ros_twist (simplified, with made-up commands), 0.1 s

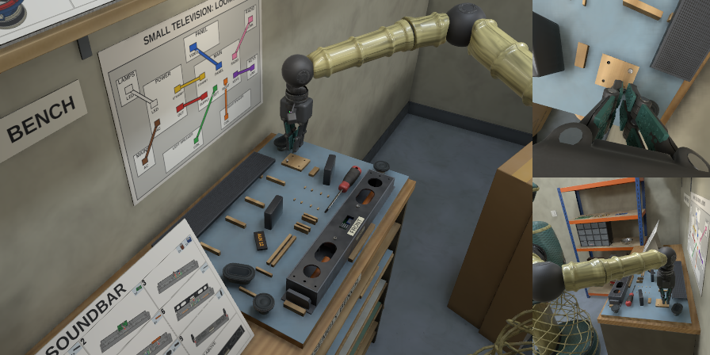R 772 -461 76, 0 1 -100, 95 -32 0, 8. Base. Camera 631 727 897, 15 -77 -62, -98 -18 -1

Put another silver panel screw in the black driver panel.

twist: {linear: {x: -0.028, y: 0.173, z: 0.023}, angular: {x: 0.00, y: -0.01, z: 0.92}}
gripper: {position: 0.000}
cmd_vel: {linear: {x: 0.000, y: 0.000}, angular: {z: 0.00}}
